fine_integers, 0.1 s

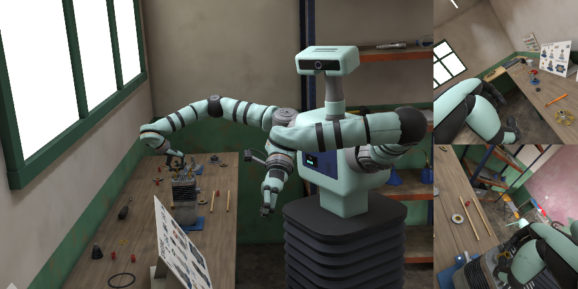R 387 -516 222, 0 0 -100, -99 10 0, 0, tips 15 29 90, 16 48 92, 6 37 55. L 550 403 413, 41 11 -91, -44 -85 -30, 13, tips 14 -21 91, 14 -57 91, 6 -36 62. Base. Camera 1076 1280 886, -42 -86 -28, -89 45 -7
38695,-51631,22184,20996,-23321,7,44,1502,2935,8987,1600,4777,9213,565,3701,5483,54966,40340,41278,-27768,7438,-5494,1262,1423,-2145,9090,1421,-5721,9148,557,-3614,6205,0,0,0

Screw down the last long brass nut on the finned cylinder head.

38818,-51692,22128,14969,-27572,-20,55,1602,3235,8887,1600,4277,9013,565,3702,5328,54970,40298,41288,-27765,7440,-5485,1290,1413,-2153,9089,1421,-5758,9162,558,-3643,6179,0,-7,1
